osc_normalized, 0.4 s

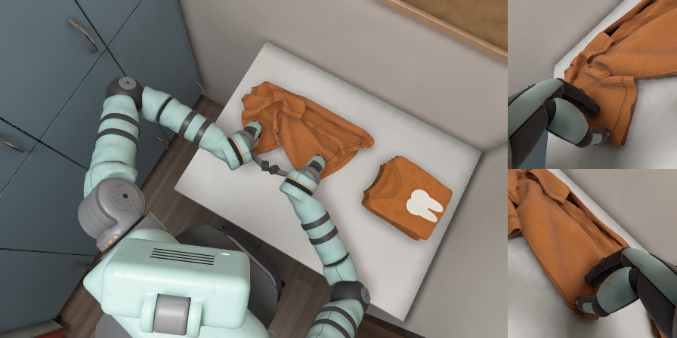R 479 28 13, 0 4 -100, 100 -2 0, 23, tips 13 21 104, 17 57 105, 3 57 105. L 438 200 15, 1 -5 -100, -91 -42 1, 26, tips 12 -20 105, 17 -58 106, 4 -59 105. Base. Camera 174 -37 1146, 17 16 -97, 68 -74 0

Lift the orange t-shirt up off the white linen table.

[-0.005, -0.004, -0.001, 0.000, 0.000, 0.000, 0.44, -0.001, 0.009, 0.000, 0.000, -0.008, -0.001, 0.000, 0.000, 0.000, 0.000, 0.005, -0.013, 0.000, 0.000, 0.000, 0.35, 0.000, 0.000, 0.000, 0.000, 0.000, 0.000, 0.000, 0.000, 0.000, 0.000, 0.000, 0.000]
